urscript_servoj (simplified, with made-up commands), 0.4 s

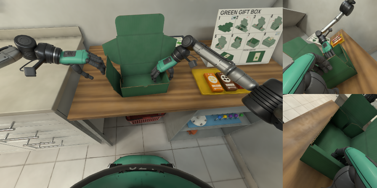R joints 65 31 -60 67 92 -78 -71, 547 -121 19, 1 -6 -100, -12 99 -6, 72, tips 15 3 124, 21 89 125, 4 90 124, -13 91 122, -28 93 108. L joints 65 71 -66 99 137 -56 -75, 470 197 136, 8 -40 -91, -16 90 -40, 48, tips 15 -16 124, 21 -79 125, 4 -79 125, -12 -78 122, -28 -80 109. Torso joints 258. Base. Head 0 49. Camera 121 0 480, 58 0 -82, 0 -100 0
right: servoj([1.1296, 0.5364, -1.0441, 1.1714, 1.6069, -1.3615, -1.2393])
right: rq_move(65)
right: set_thumb([0.015, 0.003, 0.124])
right: set_index([0.021, 0.089, 0.125])
right: set_middle([0.004, 0.090, 0.124])
right: set_ring([-0.013, 0.091, 0.122])
right: set_little([-0.028, 0.093, 0.108])
left: servoj([1.1266, 1.2464, -1.1558, 1.7340, 2.3910, -0.9714, -1.3107])
left: rq_move(128)
left: set_thumb([0.015, -0.016, 0.124])
left: set_index([0.021, -0.079, 0.125])
left: set_middle([0.004, -0.079, 0.125])
left: set_ring([-0.012, -0.078, 0.122])
left: set_little([-0.028, -0.080, 0.109])
set_torso([0.258])
set_base([0.000, 0.000, 0.0000])
set_head([-0.0015, 0.8498])

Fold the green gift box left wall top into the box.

right: servoj([1.1240, 0.5274, -1.0632, 1.1573, 1.5817, -1.3520, -1.2393])
right: rq_move(58)
right: set_index([0.021, 0.093, 0.126])
right: set_middle([0.004, 0.093, 0.126])
right: set_little([-0.028, 0.092, 0.108])
left: servoj([1.2025, 1.1158, -1.2250, 1.7677, 2.2339, -0.8645, -1.1279])
left: rq_move(105)
left: set_thumb([0.015, -0.012, 0.124])
left: set_index([0.021, -0.081, 0.125])
left: set_middle([0.004, -0.085, 0.126])
left: set_ring([-0.012, -0.082, 0.122])
left: set_little([-0.027, -0.084, 0.109])
set_base([0.000, 0.000, -0.0003])
